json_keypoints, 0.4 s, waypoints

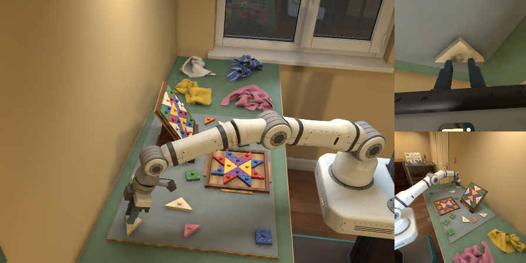R 815 359 48, 34 15 -93, -42 91 -1, 26. Base. Camera 522 1093 925, 10 -81 -58, -99 -13 2
{"arm": {"points": [774.1, 340.6, 159.6, 824.8, 338.1, 48.5, 805.7, 379.6, 48.3]}, "base": [0.0, 0.0, 0.000]}

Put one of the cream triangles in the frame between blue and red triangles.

{"arm": {"points": [773.9, 340.5, 152.1, 824.8, 338.1, 41.1, 805.7, 379.6, 40.8]}}
